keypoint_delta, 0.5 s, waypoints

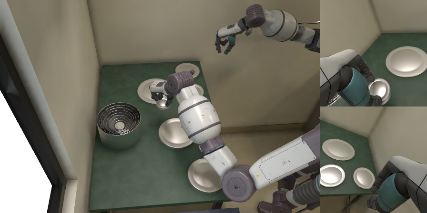R 344 928 1303, -1 100 0, -90 -1 43, 4, tips 21 41 153, 24 75 155, 8 54 93. L 13 988 976, 7 99 12, 85 1 -53, 24, tips 21 -28 153, 22 -89 154, 9 -55 80. Base. Camera 1141, 0 72 69, 100 0 0

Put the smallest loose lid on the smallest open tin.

R500500500504500498496500502t501499500i500500500m500500500 L392458454482501516502501487t502479495i503521495m500500500 B500500500
